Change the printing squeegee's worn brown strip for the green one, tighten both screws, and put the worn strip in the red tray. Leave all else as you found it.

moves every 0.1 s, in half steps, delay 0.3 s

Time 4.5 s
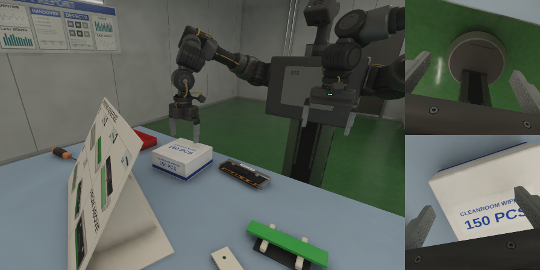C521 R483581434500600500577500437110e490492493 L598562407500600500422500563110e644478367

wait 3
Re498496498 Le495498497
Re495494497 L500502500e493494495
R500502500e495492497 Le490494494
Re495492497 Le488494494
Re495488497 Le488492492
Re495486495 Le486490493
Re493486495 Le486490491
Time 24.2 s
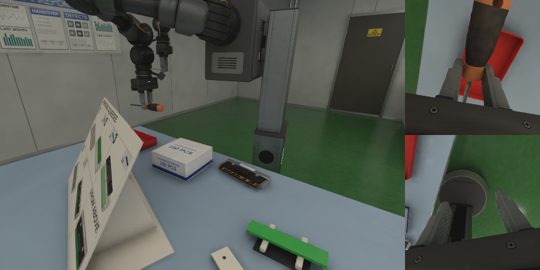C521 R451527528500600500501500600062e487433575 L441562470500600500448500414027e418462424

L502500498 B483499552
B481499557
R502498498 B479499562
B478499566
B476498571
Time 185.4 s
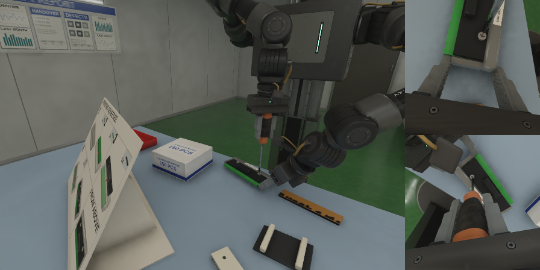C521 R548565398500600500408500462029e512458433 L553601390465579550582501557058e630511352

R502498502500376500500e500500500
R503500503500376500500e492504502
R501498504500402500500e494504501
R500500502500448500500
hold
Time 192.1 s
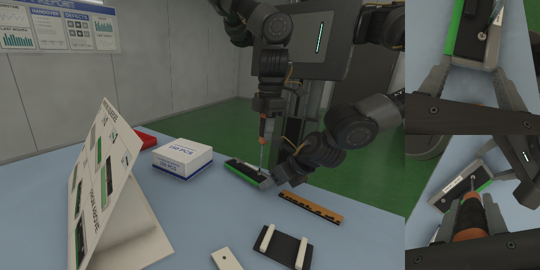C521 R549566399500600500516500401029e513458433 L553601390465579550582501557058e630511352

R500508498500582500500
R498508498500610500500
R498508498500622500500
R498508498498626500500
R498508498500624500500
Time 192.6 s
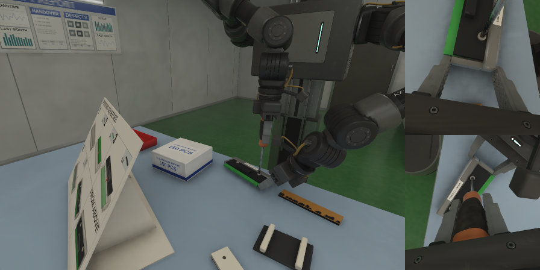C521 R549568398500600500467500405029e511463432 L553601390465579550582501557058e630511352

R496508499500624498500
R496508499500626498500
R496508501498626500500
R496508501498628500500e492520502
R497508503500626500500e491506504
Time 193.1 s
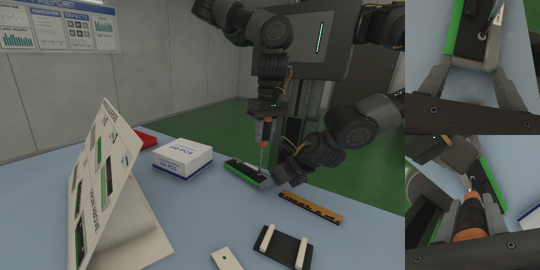C521 R548568398500600500400500498029e506472433 L553601390465579550582501557058e630511352

R497508503500624500500e498504500
R498508502500626500500e498506500
R498508502500626500500e498502500
R501508504498626500500e500506500
R501508504498626500500e500504500
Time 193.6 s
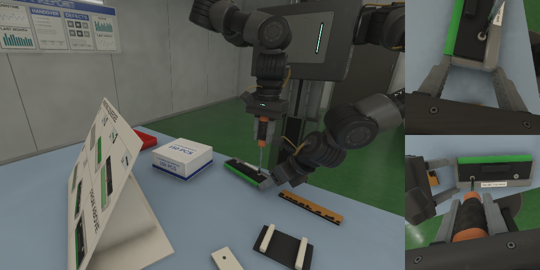C521 R547568398500600500445500584029e505474433 L553601390464579550582501557058e630511352

R500508502500626500500e496506501
R500508502500626498500e502504500
R500508502500624500500e498502500
R502508502500626500500e498508500
R502508502500628500500e500506500
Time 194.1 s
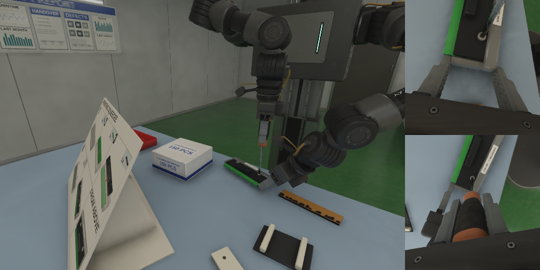C521 R548568399500600500560500580029e504474434 L553601390464579550582501557058e630511352

R502506500500618500500e500510498
R502498500500576500500
R500488500500524500500
R498486500500464500500
R498490500498418500500
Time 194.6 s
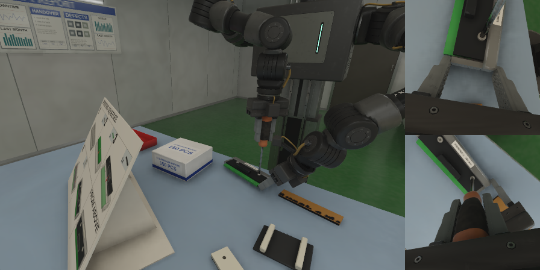C521 R548568399500600500600500505029e504475433 L553601390465579550582501557058e630510352

R498498500500390500500e506472501
R498498500500380500500
R498498498500376500500
R498498498500376500500
R497500497500376500500
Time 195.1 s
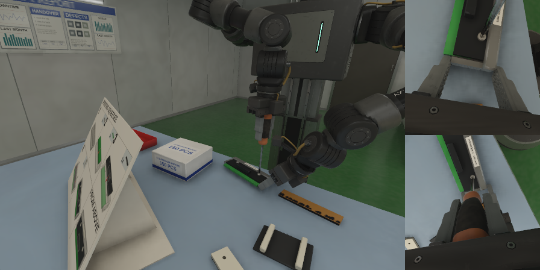C521 R548566399500600500574500567029e505469434 L553601390465579550582501557058e630511352

R499500496500376500500
R499498496500374500500
R500498498500376500500e520466499
R502498498500376500500
R502498498498376500500e512484499
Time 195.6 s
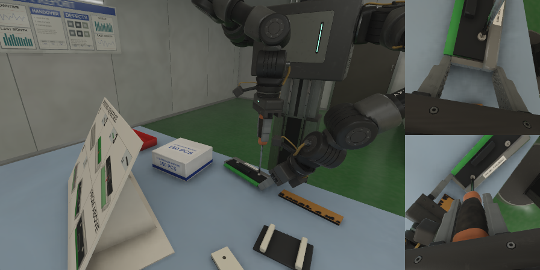C521 R547566398500600500472500596029e509463433 L553601390465579550582501557058e630511352

R504498499500376500500
R502500500500378500500e502498500
R504500499500374500500e502498500
R502500500500374500500e498502500
R502498500500376500500e500500500
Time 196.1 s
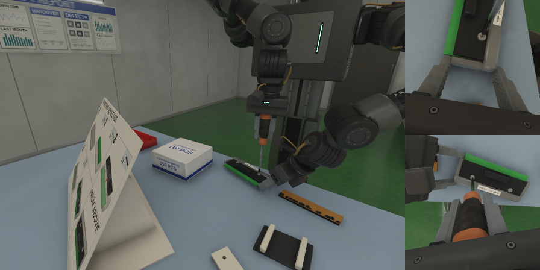C521 R548566398500600500400500506029e513459433 L553601390464579550582501557058e630511352

R504498501500376500500e498500500
R504498501500376500500e496502501
R503500503500376500500
R501500504500376500500e502498500
R501498504500382500500e492504502
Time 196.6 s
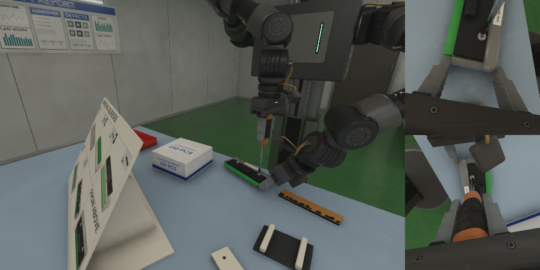C521 R549566398500600500442500419029e513459433 L553601390464579550582501557058e630511352

R501500504502426500500
R498500502502470500500
R500500500
hold
hold
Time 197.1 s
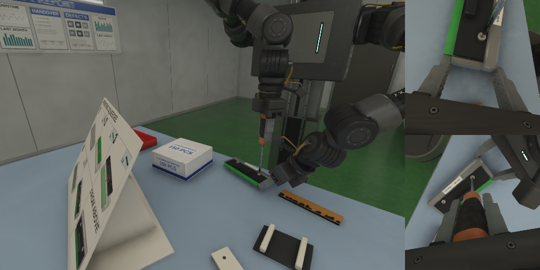C521 R549566399500600500516500401029e512459433 L553601390464579550582501557058e630511352

R500510500498500500500
R500520500498508500500
R500518500500546500500
R499508496500588500500
R497508497500614500500
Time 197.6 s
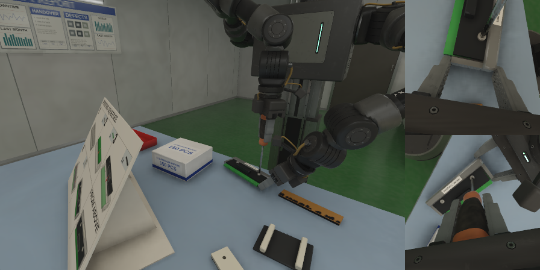C521 R549568399500600500514500401029e512461432 L553601390464579550582501557058e630511352

R495508497500622498500
R496508499498626498500
R498508498498626500500
R498508498500626500500
R496508499500626500500
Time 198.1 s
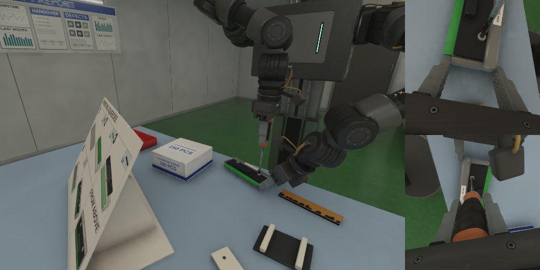C521 R548568398500600500428500431029e508468433 L553601390464579550582501557058e630511352

R496508501498626498500e485522506
R496508501498626498500e491508504
R498508502498628500500e494512501
R498508502500626500500e496504501
R498508502500626500500e494506501
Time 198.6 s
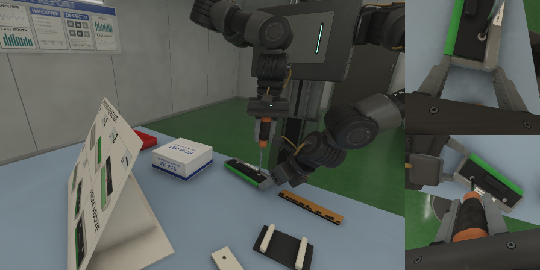C521 R548568398500600500406500535029e505474433 L553601390465579550582501557058e630511352

R498508502500624500500e496504501
R500508502498626500500e494506501
R500508502498618500500e500500500
R500508502500580500500
hold
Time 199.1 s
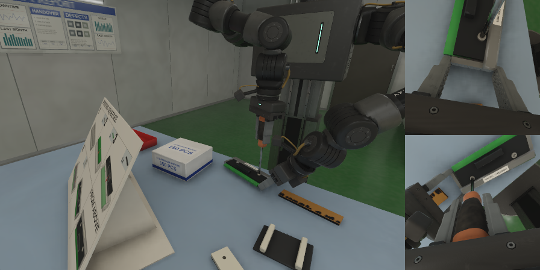C521 R547568399500600500489500599029e505474434 L553601390465579550582501557058e630511352

R500506500500510500500
hold
hold
R500506500500524500500
R500506500500542500500
R498506500498536498500
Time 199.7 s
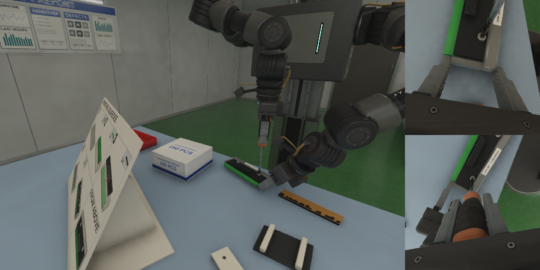C521 R548568399500600500522500598029e505474433 L553601390465579550582501557058e630511352

hold
R498506500500508500500
hold
hold
R500504500500496500500
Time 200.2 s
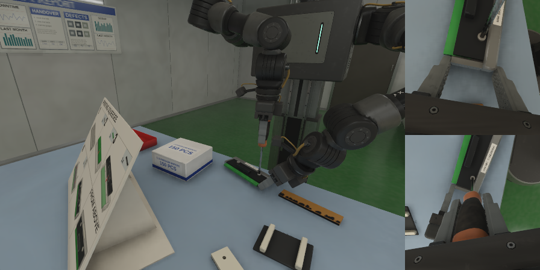C521 R548568399500600500539500592029e504475434 L553601390465579551583501556058e630511352

R498498500500488500500
R498490500500488500500
R500480500e500476502
R500484500
R500492500
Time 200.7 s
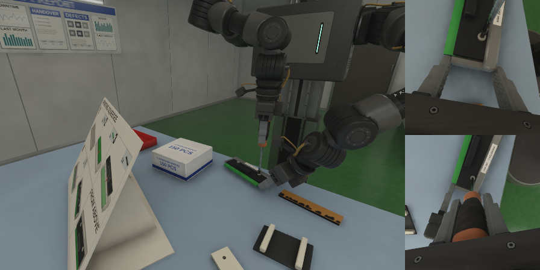C521 R547567399500600500533500594029e504474434 L553601390465579551582501557058e630511352

hold
hold
hold
R497482505e497474505 L500500500500498498518
R491464512500498500500e492450512
R473458535500488500500e471448525
